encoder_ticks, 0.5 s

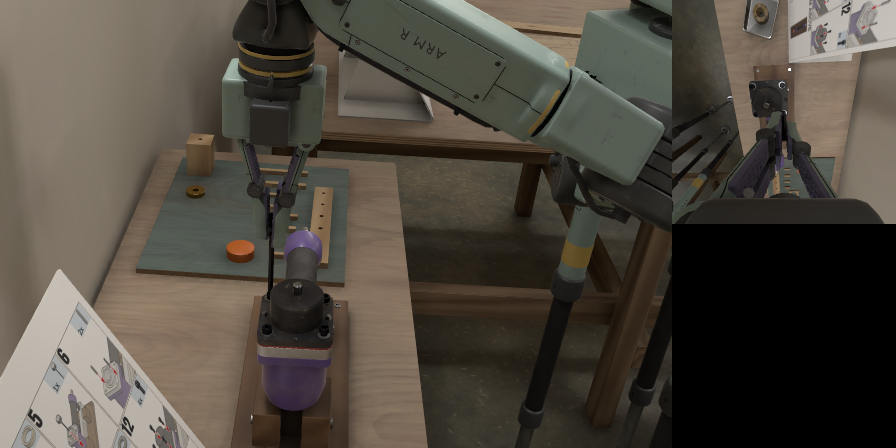R joints -61 114 69 82 67 113 83, 709 133 267, 0 0 -100, 92 -39 0, 4. Torso joints 581. Camera 898 758 666, -32 -79 -52, -94 34 6
1350,3350,2828,2977,2809,3332,2992,4,581

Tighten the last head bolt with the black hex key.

1329,3430,2917,2936,2737,3272,2360,0,580
